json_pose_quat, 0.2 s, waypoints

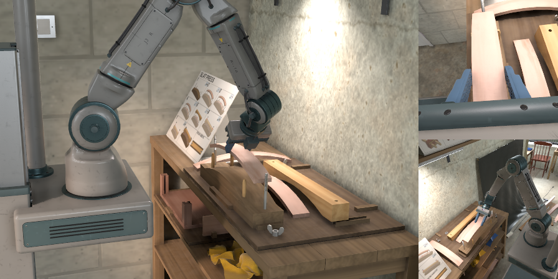R 468 120 161, 1 74 -68, 100 -1 -1, 50. Base. Camera -91 -1303 596, 30 92 -26, 95 -31 1
{"arm": {"position": [0.468, 0.120, 0.161], "rotation": [0.284, -0.653, -0.642, -0.285], "gripper": 0.050}, "base": [0.000, 0.000, 0.000]}

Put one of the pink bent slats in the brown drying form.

{"arm": {"position": [0.467, 0.121, 0.138], "rotation": [0.283, -0.653, -0.642, -0.284], "gripper": 0.038}, "base": [0.000, 0.000, 0.001]}
